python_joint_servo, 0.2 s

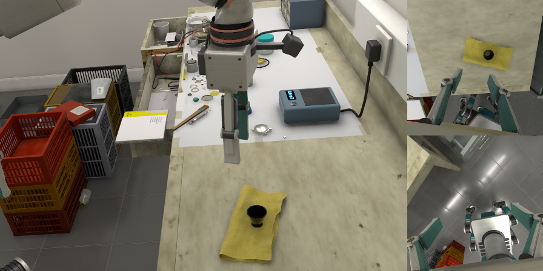R joints 127 3 -93 89 -101 107 -129, 491 58 195, 0 0 -100, 0 -100 0, 144. L joints 131 50 -117 76 142 -107 76, 657 456 149, 0 0 -100, 36 -93 0, 60. Torso joints 178. Camera 1000 -33 559, -54 64 -55, 80 60 -8
right.servo_j([2.224, 0.047, -1.625, 1.555, -1.761, 1.876, -2.249])
right.gripper.move(0.144)
left.servo_j([2.285, 0.877, -2.051, 1.323, 2.484, -1.872, 1.332])
left.gripper.move(0.060)
torso.move(0.178)

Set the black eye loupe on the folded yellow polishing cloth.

finish()
